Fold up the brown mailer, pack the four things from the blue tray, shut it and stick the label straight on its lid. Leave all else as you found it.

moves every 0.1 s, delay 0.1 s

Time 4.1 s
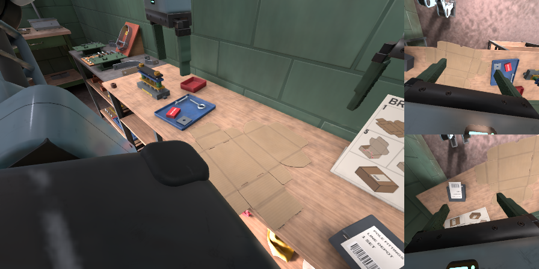C541 R569535300501600501444500583110e582509227 L483532350500600499444500583110e413500330 E557541

B491536512
B491537512
B490538513
B490539514
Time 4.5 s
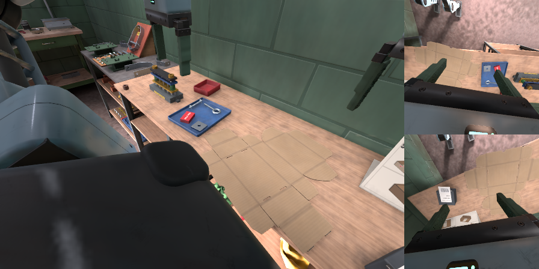C541 R569535300501600501444500583110e581509228 L483532350500600499444500583110e411500331 E557541

B490540514
B490539513
B489539513
B489539513
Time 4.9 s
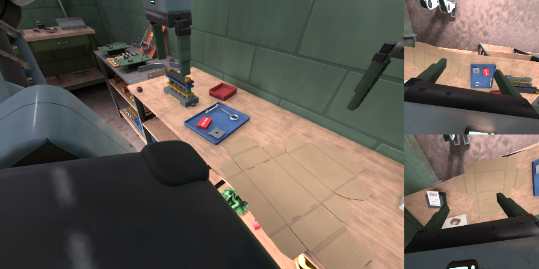C541 R569535300501600501444500583110e582509227 L483532350500600499444500583110e414500329 E557541

B490539513
B491537513
B491536513
B491535512
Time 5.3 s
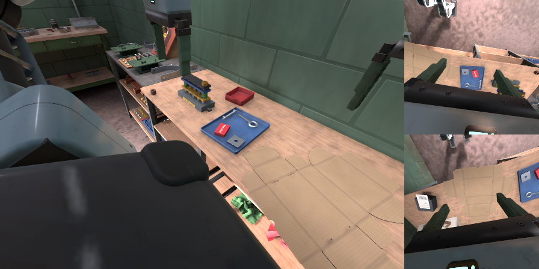C541 R569535300501600501444500583110e581509228 L483532350500600499445500583110e412500330 E557541

R500500499 B491533511
B492531510
B492529510
B493526509
